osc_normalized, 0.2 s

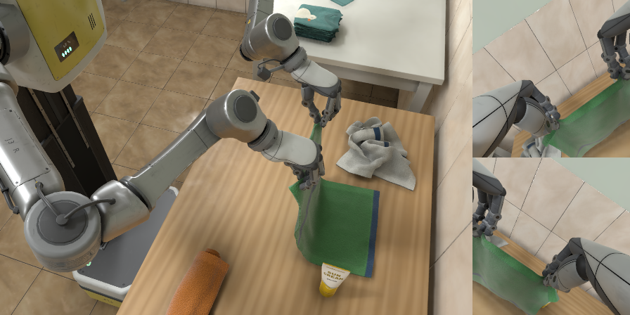R 707 -113 302, 18 8 -98, 98 5 19, 0, tips 17 43 135, 26 57 137, 9 55 135, -11 51 131. L 710 64 301, 18 -9 -98, -98 7 -19, 0, tips 17 -41 135, 27 -56 136, 7 -54 136, -11 -51 131. Base. Camera 742 -630 990, -22 59 -78, 95 31 -3

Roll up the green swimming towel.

[-0.139, -0.001, -0.129, 0.009, 0.028, -0.001, 1.00, 0.000, 0.000, 0.000, 0.000, 0.000, 0.000, 0.000, 0.000, 0.000, 0.000, 0.000, 0.000, -0.138, 0.003, -0.130, 0.006, 0.021, -0.011, 1.00, 0.000, 0.000, 0.000, 0.000, 0.000, 0.000, 0.000, 0.000, 0.000, 0.000, 0.000, 0.000, 0.000, 0.000, 0.000]
